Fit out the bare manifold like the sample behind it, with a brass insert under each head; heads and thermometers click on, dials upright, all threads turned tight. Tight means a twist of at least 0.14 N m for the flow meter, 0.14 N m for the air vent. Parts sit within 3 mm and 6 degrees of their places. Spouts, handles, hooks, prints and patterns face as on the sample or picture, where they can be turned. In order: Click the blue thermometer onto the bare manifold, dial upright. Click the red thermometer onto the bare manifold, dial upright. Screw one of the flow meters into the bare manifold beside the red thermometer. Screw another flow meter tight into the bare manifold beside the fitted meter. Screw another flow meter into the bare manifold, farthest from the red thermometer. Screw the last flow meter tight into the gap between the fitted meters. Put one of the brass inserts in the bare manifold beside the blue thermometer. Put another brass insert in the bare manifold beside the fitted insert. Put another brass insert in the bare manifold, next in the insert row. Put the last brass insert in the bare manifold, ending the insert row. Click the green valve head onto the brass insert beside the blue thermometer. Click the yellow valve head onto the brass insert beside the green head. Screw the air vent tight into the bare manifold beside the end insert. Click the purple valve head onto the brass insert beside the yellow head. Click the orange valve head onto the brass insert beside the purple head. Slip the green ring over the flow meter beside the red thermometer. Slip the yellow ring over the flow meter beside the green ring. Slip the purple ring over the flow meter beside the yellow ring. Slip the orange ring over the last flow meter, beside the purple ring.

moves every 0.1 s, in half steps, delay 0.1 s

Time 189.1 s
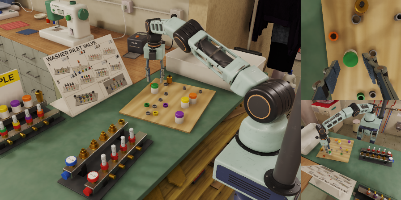C531 R500671582502600506597500476055e531587497

hold
R499512498
R497526500
R497536500
R500540500
R502534499
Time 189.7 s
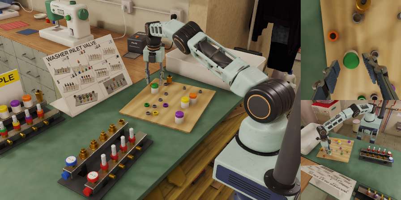C531 R500676582502600506597500476055e530589498

R500524500
R500512500
hold
hold
hold
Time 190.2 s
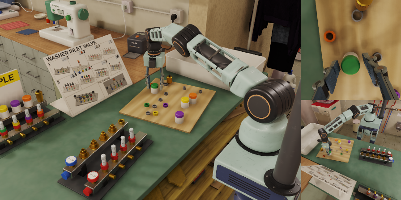C531 R500681582502600506597500475055e530592498

R498500501500500500460
R498500501500500500460
R500500500500500500460
hold
hold
R500500500500500500460
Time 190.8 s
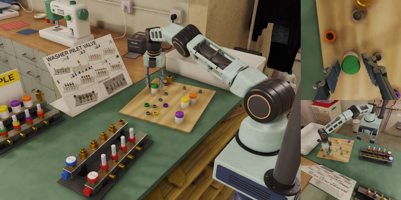C531 R500681582502600506597500475048e530592498

R500500500500500500462
hold
R500490500
R500474500
R498456494
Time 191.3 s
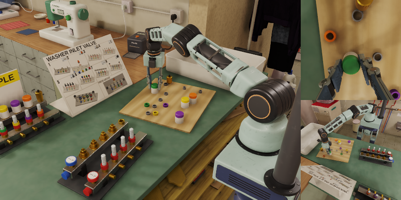C531 R500681582502600506597500475037e530592498

R493442485e490466482
R486442465
R470454438
R462466419
R457474408
